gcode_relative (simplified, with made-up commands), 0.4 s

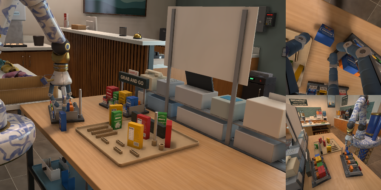R 376 139 110, -1 1 -100, 14 99 1, 43, tips 0 -58 147, 14 8 147, -14 8 147. Base. Camera -60 -1055 491, 57 78 -25, 81 -58 5

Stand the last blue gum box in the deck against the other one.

G91 G1 X0.0 Y-0.8 Z-21.7
